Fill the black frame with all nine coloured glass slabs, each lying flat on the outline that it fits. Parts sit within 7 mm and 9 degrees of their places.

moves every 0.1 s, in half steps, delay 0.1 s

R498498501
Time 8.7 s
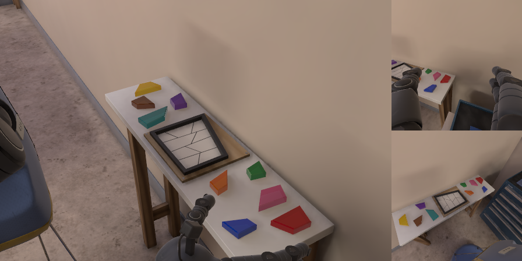C535 R520631363566520572574500432152t500408677i515590678m485590678e399522310

B499502503
B496506512
B491513524
R497494506 B486519535
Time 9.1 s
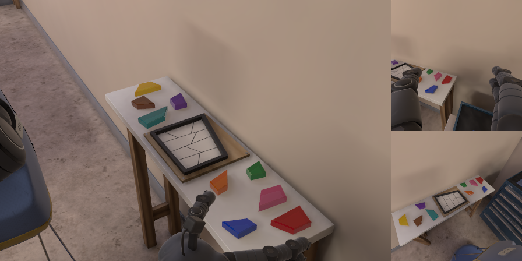C535 R520631371563520575576501435152t500408677i515590678m485590678e401522313

B482525545
B479529555
B475534564
B472537571
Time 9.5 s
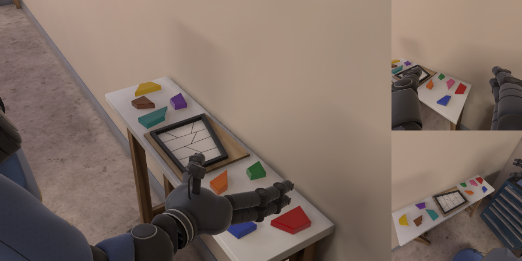C535 R516631406550520584586500448152t500408677i515590678m485590678e408522329

B471539575
B470540577
B469541577
B469540577
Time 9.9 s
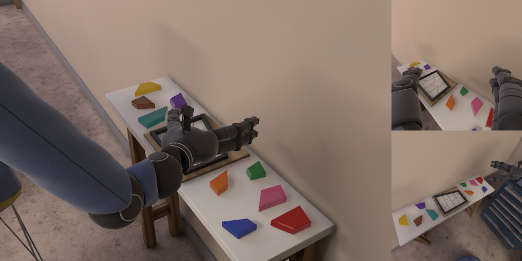C535 R505631447533520592594500467152t500408677i515590678m485590678e413522347

B471538573
B473536569
B476533561
B479528553
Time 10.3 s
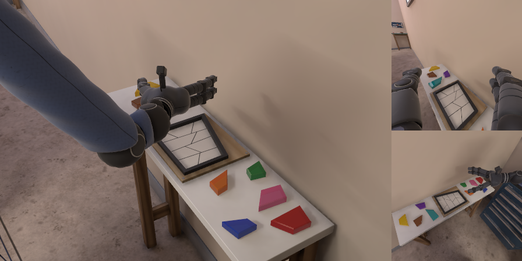C535 R483631488512520597599500487152t500408677i515590678m485590678e416522372

B483524545
B488518533
B492511521
hold
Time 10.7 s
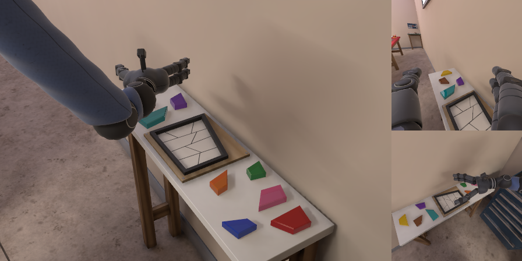C535 R466631509500520598600500500152t500408677i515590678m485590678e414522388

hold
hold
hold
hold
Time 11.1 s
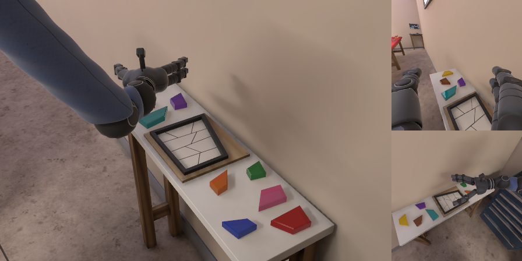C535 R467631509500520598600500500152t500408677i515590678m485590678e414522388

hold
hold
hold
hold
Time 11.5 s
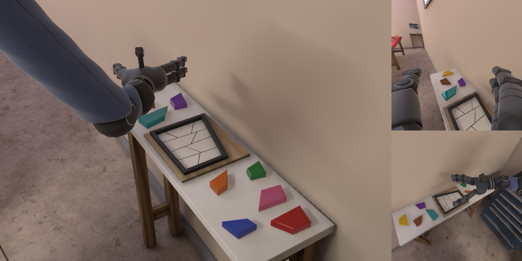C535 R466631509500520598600500500152t500408677i515590678m485590678e414522388

hold
R503502489498500501500t500503500i500497500m500497500
R512508476495502503500t500512500i500489500m500489500
R522514461487506509500i500489500m500489500
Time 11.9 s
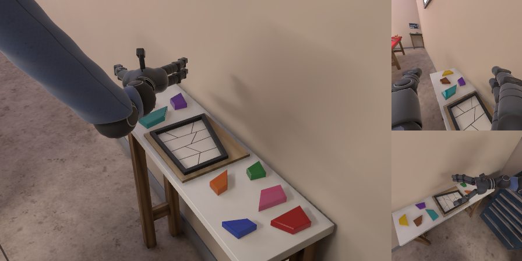C535 R467632508500521598600501500152t500410677i515588678m485588678e414522388

R524516456483508516500t500510499i500489499m500489499
R517510468487506514500t500508499i500490499m500490499e482500483
R509504482491504509500t500507500i500489500m500489500e479524448
R506502486492504506500t500506500i500488500m500488500e478534433
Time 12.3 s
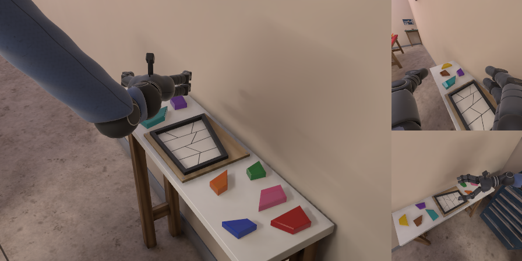C535 R472635500502531595599511495122t500426677i515571678m485571678e408521384

R505502488494504506500t500506500i500488500m500488500e477542426
R504502491494504506500t500507500i500488500m500488500e476558416
R504502491494504506500t500508500i500488500m500488500e473572406
R505500488494506506500t500508500i500488500m500488500e474578408
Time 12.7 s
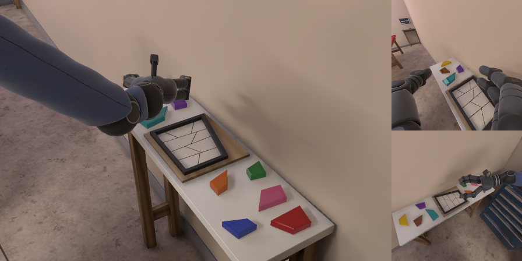C535 R474637497503535594599515492100t500434677i515556678m485556678e401533365

R505500488493506508500t500509500i500488500m500488500e479570425
R503500489493504508500t500509500i500495500m500495500e487546455
R504502491492504506500t500510500i500495500m500495500e492530472
R505502493494504506500t500509500i500496500m500496500e497528477
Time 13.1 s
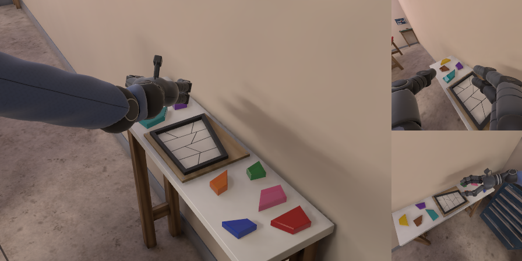C535 R475637495503538592597520488081t500443677i515547678m485547678e397542355

R510506485490508512500t500511500e493548461
R515510474488514520500t500505500i500495500m500495500e487566450
R517510468485516524500t500501500i500499500m500499500e489564454
R520512465482518525500t500504500i500497500m500497500e494552467
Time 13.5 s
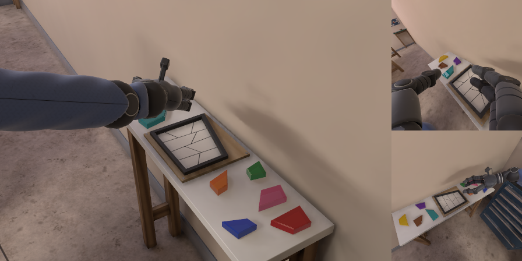C535 R479640489506546588592531478066t500453677i515542678m485542678e393556343

R527516456478526532500t500503500i500501500m500501500e497540477
R532520449476532535500e501524488
R535522446474536536500e507504501
R536524445474538536500e511484512
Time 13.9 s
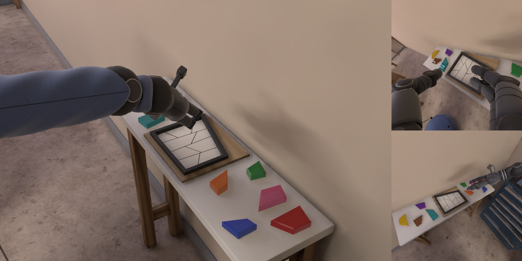C535 R485644479510560580578546456064t500456677i515542678m485542678e392561339

R536524445475542534500e513472520
R536524445476544531500e520494512
R535524446477546528500e529530496
R535526446477548526500e543556491
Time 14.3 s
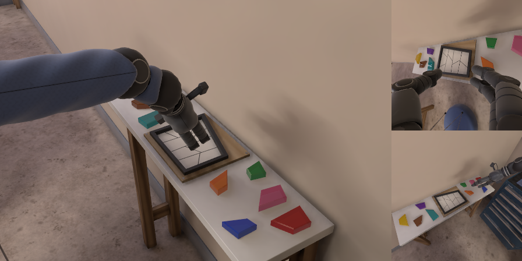C535 R494651464516577562542552425064t500456677i515543678m485543678e394562340

R536528445476550524500e552566491
R535532447477550521500e557558501
R533534451480552517500e546520514
R531536452479554516500e539482527
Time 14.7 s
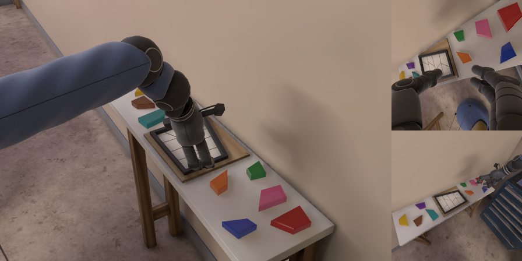C535 R502659451522588543502543410064t500456677i515543678m485543678e402573339

R529538453480554513500
R531542452481556510500
R534544453482556505500
R532544454483554502500
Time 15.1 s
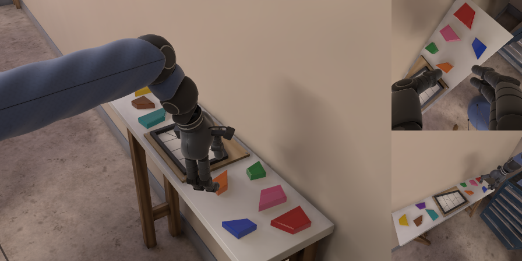C535 R508667441527593524466532412064t500456677i515543678m485543678e407569343

R529542457484552499500e548490536
R525538462484548495500e550494535
R521530471486538494500
R514522479486526496500
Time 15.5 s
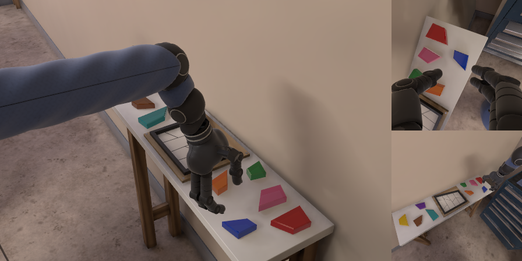C535 R515675431532595503436524427064t500456677i515543678m485543678e415566350

R506512490491512496500
R501504497495504498500
R499498498497502499500
hold
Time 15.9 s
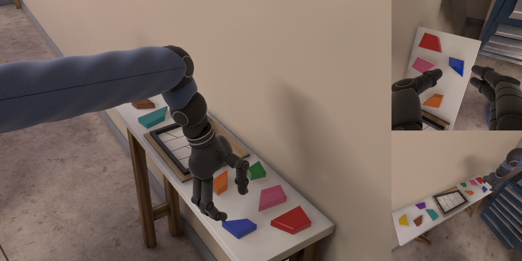C535 R517678428533594495430521432064t500456677i515543678m485543678e420564354

hold
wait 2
R497498504
R496496505
hold
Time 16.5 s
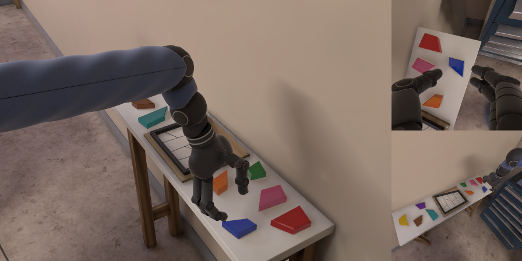C535 R516678429534594495430521432064t500456677i515543678m485543678e420564354

hold
R510508502502500512500
R521520500502500526500
R526532502503500532500
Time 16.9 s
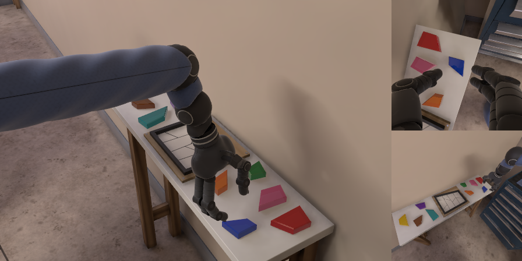C535 R518679429528596496429517432064t500456677i515543678m485543678e422564355

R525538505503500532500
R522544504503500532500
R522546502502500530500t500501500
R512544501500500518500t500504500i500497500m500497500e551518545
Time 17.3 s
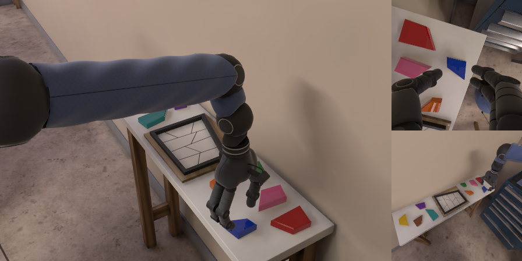C535 R523691429500600498427499432064t500456677i515543678m485543678e439569368

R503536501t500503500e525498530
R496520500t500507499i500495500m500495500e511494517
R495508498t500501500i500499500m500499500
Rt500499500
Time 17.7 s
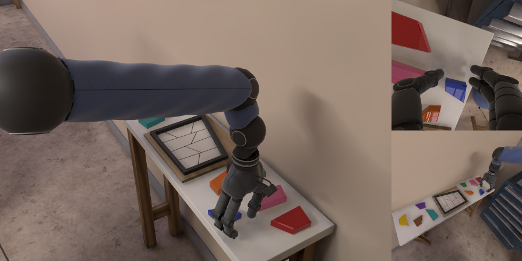C535 R523697429498600498427497432055t500461676i515539678m485539678e441568371

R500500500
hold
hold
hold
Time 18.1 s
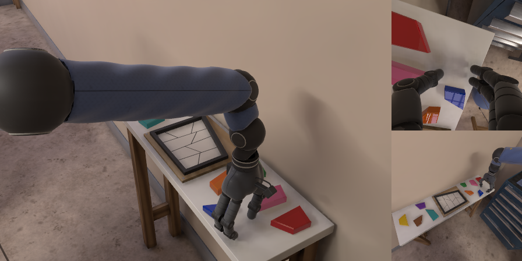C535 R524697429498600498427497432058t500459677i515540678m485540678e441569371

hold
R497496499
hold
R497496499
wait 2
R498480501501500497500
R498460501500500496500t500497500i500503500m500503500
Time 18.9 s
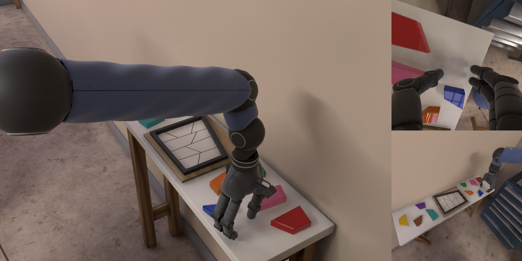C535 R524697429498600498427497432058t500459677i515540678m485540678e440568371

R492438502499500489500
R484428508501500484500t500497500
R468432521500502479500
R453448536500502475500e457490466
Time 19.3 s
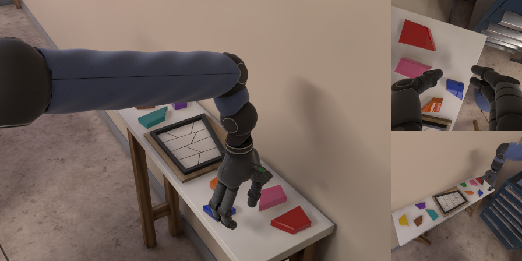C535 R523686430506600498427503432063t500457677i515542678m485542678e434562368

R443480546499500473500e467504468
R441508547500500475500
R451520540500502479500
R466520529501502484500
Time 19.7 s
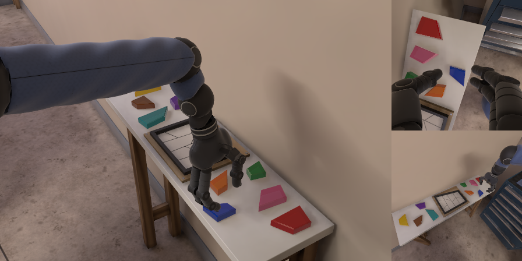C535 R511681439527596498428519433064t500456677i515542678m485542678e425561360

R479514516500500491500
R489508508
hold
R498498501500500500500
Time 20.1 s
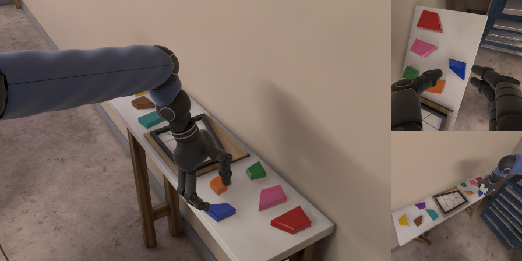C535 R507684442533594497429523433064t500456677i515542678m485542678e425561359

hold
hold
R504504500500500513500
R513510500501500527500
R517518502501500531500
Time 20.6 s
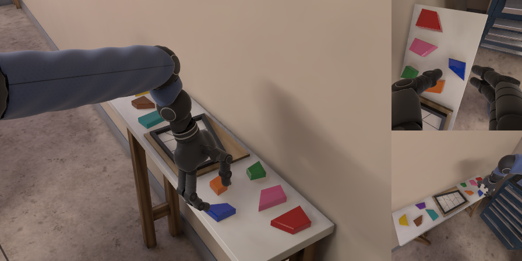C535 R507684442530596498428520433064t500456677i515542678m485542678e426562360

R517520502501500531500
R515522503502502530500
R513526502502502529500t500501500i500499500m500499500
R507532501500500518500t500504500i500497500m500497500e545530528
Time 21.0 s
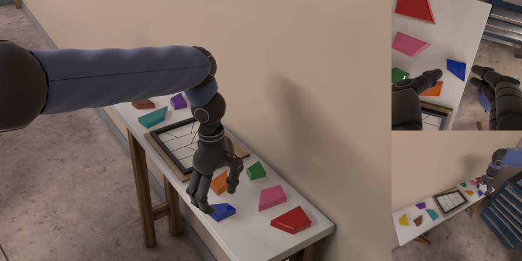C535 R511690442503600499425502434064t500456677i515542678m485542678e439566370

R502534499t500503500i500498500m500498500e527528513
R497524499t500506499i500495499m500495499
R497510499t500501500i500499500m500499500
R497502499t500499500
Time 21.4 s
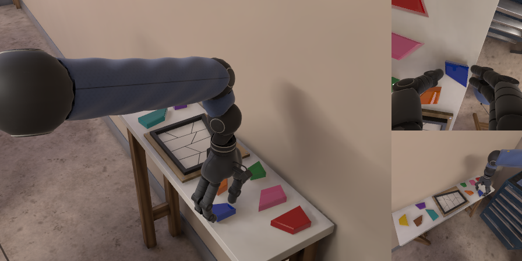C535 R512697442498600499425497434058t500459676i515540678m485540678e441569371

hold
Ri500501500m500501500
hold
Rt500504500i500496500m500496500
Ri500495500m500495500
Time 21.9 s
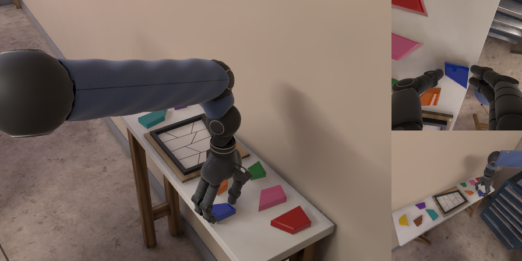C535 R512697442498600499425498434058t500459676i515540678m485540678e441569371

R498500501t500505500i500495500m500495500
Rt500505500i500495500m500495500
R498498501t500509498i500493499m500493499
R498496501t500520494i500485496m500485496
R497490499t500528491i500479494m500479494
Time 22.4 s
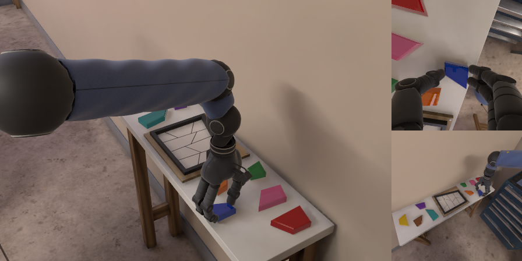C535 R512697442498600499425498434049t500463676i515535678m485535678e442569371

R497472499t500526491i500480494m500480494
R497454504500496500500t500526491i500479494m500479494
R495434516500490500500t500525492
R493426533500484500500t500524493i500480495m500480495
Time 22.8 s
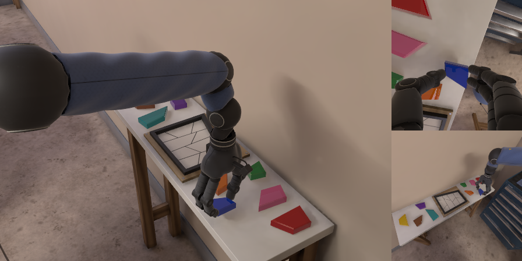C535 R512691443498600498427498432047t500465676i515535678m485535678e440567371

R488444563500476500500e520496525
R486470589502468499500m500481495e538512537
R485490603503462501500t500523493i500481495e549520546
R484496601501462502500e552522552
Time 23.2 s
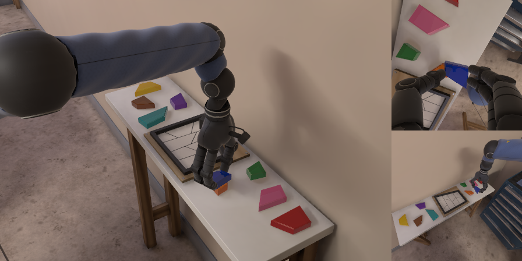C535 R509681458499600499442498419047t500465676i515535678m485535678e443564376

R483496604501460502500e556530554
R483496604502460499500e554532555
R481496605502460499500
R480498603503460501500
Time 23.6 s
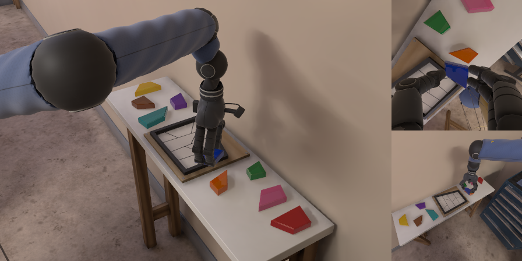C535 R506681480499600499469499405047t500465676i515535678m485535678e453569387

R481498605503458501500
R483496600502460499500
R485496583502468499500
R488496563502476499500
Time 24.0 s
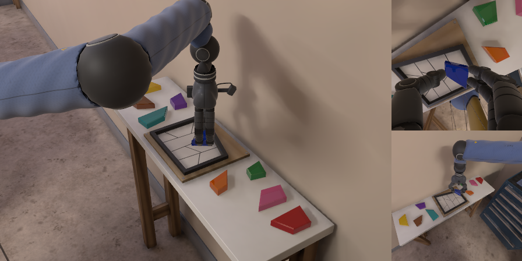C535 R502681504499600499500499400047t500465676i515535678m485535678e467579404

R487496557502478499500e527528542
R487496557503478501500e522514545
R490498553503480501500e518508543
R490498549502480499500e517510541
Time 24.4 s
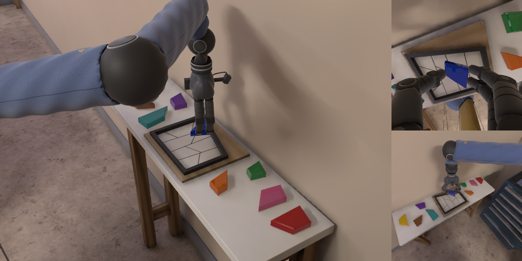C535 R501681515499600500515500401047t500465676i515535678m485535678e470582411

R490498546502480499500e515506542
R491500548502482499500e510490545
R491504548502482499500e501464549
R490508549502480499500e493442556
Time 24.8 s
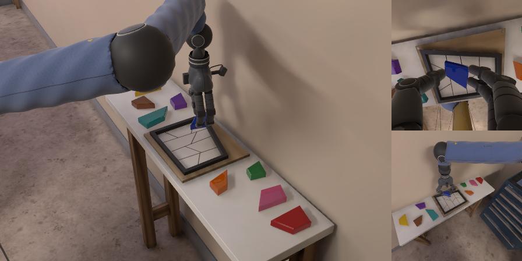C535 R499682526500600500529500404047t500465676i515535678m485535678e473581421

R490508549502480499500e490438557
R490510546502482499500e493454556
R493512542503484501500e500480547
R494510528503488501500
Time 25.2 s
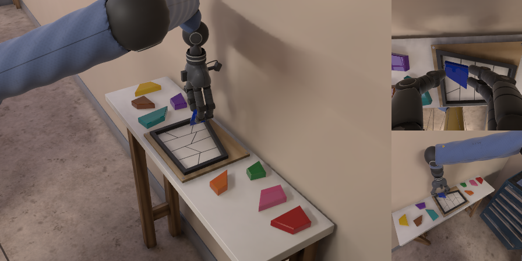C535 R497686537500600499544500410047t500465676i515535678m485535678e471566437

R497504515
R496498505
R496496500
R497496499502500499500
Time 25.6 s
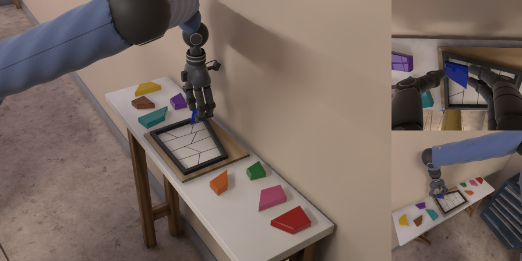C535 R497687540500600500546501411047t500465676i515535678m485535678e471566438

hold
hold
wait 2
R495496496
hold
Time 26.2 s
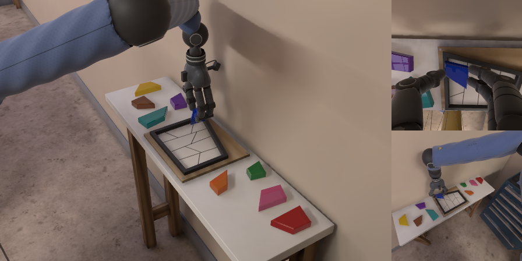C535 R497687540500600501546501411047t500465676i515535678m485535678e471567438

hold
R499496498
R500504496
R499514494499500498500
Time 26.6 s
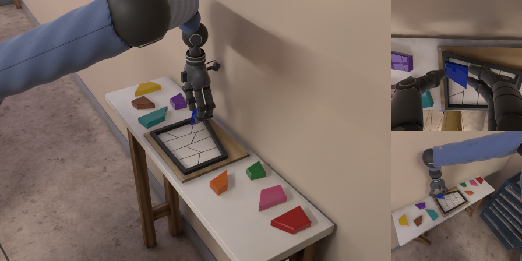C535 R497687539500600501546501411047t500465676i515535678m485535678e471567438

R499518494
R498518496
R497514499
R497508499
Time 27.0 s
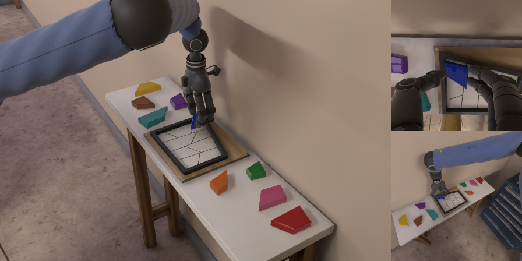C535 R497692538500600500546500411047t500465676i515535678m485535678e472569438

R497502499
R497500499t500517496i500486497m500486497
R497498499t500506499i500495499m500495499
Rt500499500i500501500m500501500
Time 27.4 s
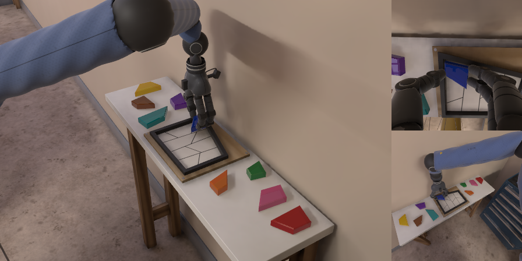C535 R497694539500600500546500411048t500464676i515535678m485535678e473569438

Rt500498500i500502500m500502500
Rt500498500i500503500m500503500
hold
Ri500503500
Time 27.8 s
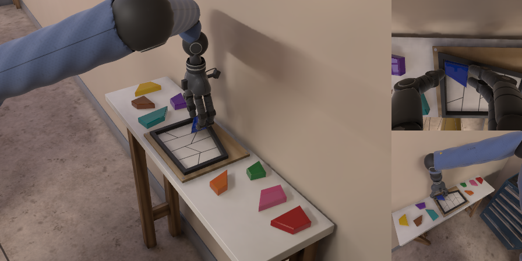C535 R497694539501600500546500411052t500462676i515536678m485537678e473569438

hold
Rt500499499i500503500
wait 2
Ri500502501
Rt500500501
R496494497
R494476497502500499500
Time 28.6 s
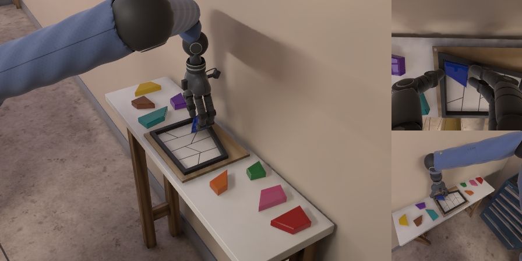C535 R497694539501600500546500411055t500460676i515539678m485538678e473569438

R491454500505500497500t500498500i500503500m500503500
R480436513509500495500t500497500i500502500
R466432529511500492500
R448450555516500487500
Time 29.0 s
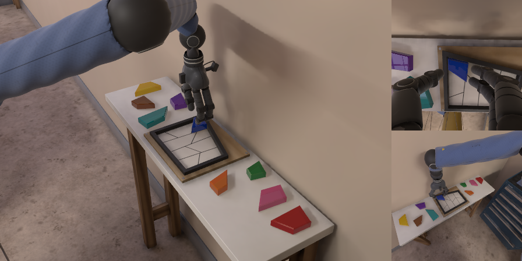C535 R495686540502600504546503411059t500459676i515541678m485540678e471567434

R433472574519500485500m500501500
R428492581522500486500
R429496580520500487500
R426500582519498488500e506496545
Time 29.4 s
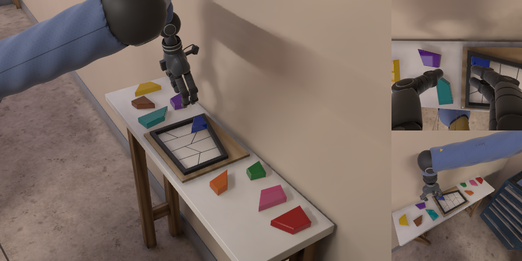C535 R481679557514597519547510412061t500458676i515541678m485541678e470564438

R424498583515498490500
R426498582511500494500
R425498585
R425502585504498500500
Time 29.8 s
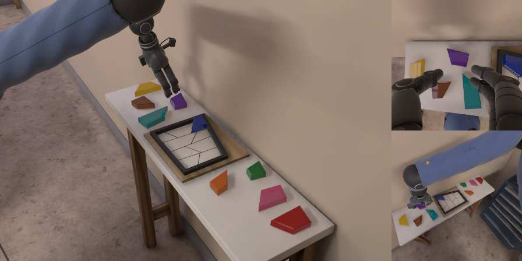C535 R468679573520594527548514413061t500458676i515541678m485541678e468558451

R427506584503498501500
R432512577
R435518570
R447518558
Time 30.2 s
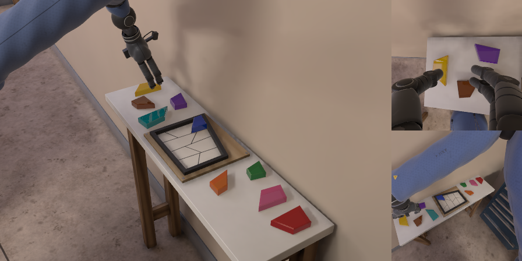C535 R451681592520594528548515414061t500458676i515541678m485541678e460547480

R462514540e496510552
R478508523e503514528
R490502507
R495498503
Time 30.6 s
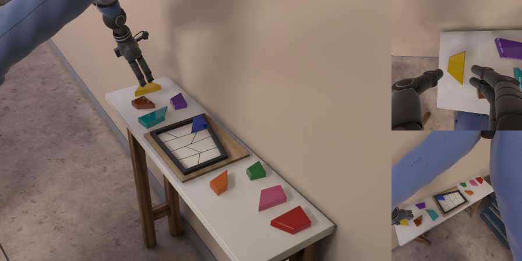C535 R444684600520594528548515414061t500458676i515541678m485541678e459548488

hold
hold
hold
R503502505488500507500
